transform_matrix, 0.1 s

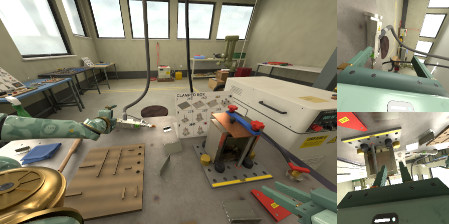R 492 -56 200, 48 67 -56, -81 59 1, 34. L 412 641 191, 68 67 -30, 33 8 94, 110. Base. Head 40 29. Camera 194 58 520, 67 56 -49, 64 -77 0
right matrix: -0.333 -0.811 0.481 0.492 -0.453 0.586 0.672 -0.056 -0.827 0.006 -0.563 0.200; gripper: 0.034
left matrix: -0.655 0.328 0.681 0.412 0.738 0.083 0.670 0.641 0.163 0.941 -0.296 0.191; gripper: 0.110
base: 0.000 0.000 0.000
head: 0.692 0.507

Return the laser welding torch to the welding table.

right matrix: -0.334 -0.811 0.481 0.492 -0.454 0.586 0.672 -0.055 -0.826 0.006 -0.563 0.200
left matrix: -0.654 0.331 0.680 0.411 0.738 0.084 0.669 0.640 0.165 0.940 -0.300 0.194
head: 0.689 0.507
